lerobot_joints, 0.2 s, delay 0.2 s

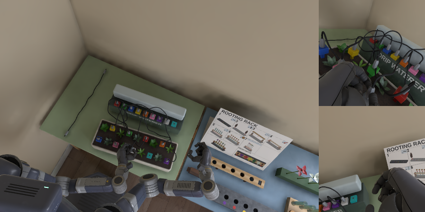R joints 28 48 35 82 35 -109 -1, 517 -417 301, 27 73 -63, 94 -35 0, 11, tips 17 28 107, 17 66 108, 6 43 74, -10 40 66, -22 39 60. L joints -82 25 18 74 -67 -87 148, 423 -140 134, 73 -36 -59, -42 -91 4, 0, tips 20 -38 105, 19 -59 108, 6 -45 63, -10 -44 56, -22 -42 50. Torso joints 626. Base. Camera 200 -272 1477, 36 7 -93, 40 -91 8
{"right_j1.pos": 27.9, "right_j2.pos": 47.9, "right_j3.pos": 35.2, "right_j4.pos": 82.4, "right_j5.pos": 35.5, "right_j6.pos": -108.7, "right_j7.pos": -0.8, "right_grip.pos": 12, "right_thumb_x.pos": 17.1, "right_thumb_y.pos": 28.2, "right_thumb_z.pos": 106.9, "right_index_x.pos": 17.3, "right_index_y.pos": 66.0, "right_index_z.pos": 107.9, "right_middle_x.pos": 6.3, "right_middle_y.pos": 43.3, "right_middle_z.pos": 74.3, "right_ring_x.pos": -9.9, "right_ring_y.pos": 40.4, "right_ring_z.pos": 65.6, "right_little_x.pos": -21.6, "right_little_y.pos": 39.3, "right_little_z.pos": 59.6, "left_j1.pos": -82.3, "left_j2.pos": 25.0, "left_j3.pos": 18.0, "left_j4.pos": 74.2, "left_j5.pos": -67.3, "left_j6.pos": -87.2, "left_j7.pos": 147.8, "left_grip.pos": 0, "left_thumb_x.pos": 20.1, "left_thumb_y.pos": -37.8, "left_thumb_z.pos": 104.6, "left_index_x.pos": 18.8, "left_index_y.pos": -58.6, "left_index_z.pos": 107.8, "left_middle_x.pos": 6.3, "left_middle_y.pos": -45.2, "left_middle_z.pos": 62.5, "left_ring_x.pos": -10.2, "left_ring_y.pos": -43.6, "left_ring_z.pos": 56.0, "left_little_x.pos": -22.1, "left_little_y.pos": -42.1, "left_little_z.pos": 50.3, "t1.pos": 626.4, "forward.pos": 0.0, "left.pos": 0.0, "turn_left.pos": 0.0}

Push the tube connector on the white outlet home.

{"right_j1.pos": 28.0, "right_j2.pos": 47.9, "right_j3.pos": 35.1, "right_j4.pos": 82.4, "right_j5.pos": 35.5, "right_j6.pos": -108.8, "right_j7.pos": -0.7, "right_grip.pos": 11, "right_thumb_x.pos": 17.3, "right_thumb_y.pos": 28.1, "right_thumb_z.pos": 106.2, "right_index_x.pos": 17.0, "right_index_y.pos": 66.2, "right_index_z.pos": 107.4, "right_middle_x.pos": 6.1, "right_middle_y.pos": 44.1, "right_middle_z.pos": 73.8, "right_ring_x.pos": -10.0, "right_ring_y.pos": 40.6, "right_ring_z.pos": 65.5, "right_little_x.pos": -21.4, "right_little_y.pos": 39.4, "right_little_z.pos": 59.6, "left_j1.pos": -82.4, "left_j2.pos": 25.3, "left_j3.pos": 17.2, "left_j4.pos": 71.9, "left_j5.pos": -68.6, "left_j6.pos": -88.1, "left_j7.pos": 149.5, "left_grip.pos": 0, "left_thumb_x.pos": 20.5, "left_thumb_y.pos": -56.2, "left_thumb_z.pos": 92.9, "left_index_x.pos": 22.7, "left_index_y.pos": -38.1, "left_index_z.pos": 94.2, "left_middle_x.pos": 6.3, "left_middle_y.pos": -44.5, "left_middle_z.pos": 62.2, "left_ring_x.pos": -10.3, "left_ring_y.pos": -43.7, "left_ring_z.pos": 56.0, "left_little_x.pos": -21.7, "left_little_y.pos": -42.0, "left_little_z.pos": 50.3, "t1.pos": 626.0, "forward.pos": 0.0, "left.pos": 0.0, "turn_left.pos": 0.0}
